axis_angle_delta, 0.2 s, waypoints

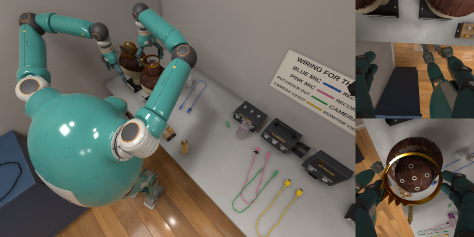R 485 12 331, 0 -1 -100, 84 -55 0, 94, tips 0 -59 145, 12 52 147, -12 52 146. L 357 150 288, 0 0 -100, -38 -93 0, 126, tips 0 73 146, 12 -73 146, -12 -73 146. Base. Camera -142 -478 948, 48 27 -84, 44 -90 -4

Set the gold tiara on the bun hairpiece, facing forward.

right position: 0.0 -0.3 -1.0; rotation: 0.29 0.31 -0.90 1.7; gripper: 7.9; thumb: 0.0 0.5 0.0; index: 0.0 -0.5 0.0; middle: 0.0 -0.5 0.0
left position: 0.0 0.0 0.0; thumb: 0.0 0.0 0.0; index: 0.0 0.0 0.0; middle: 0.0 0.0 0.0
base: 0.0 0.0 0.0
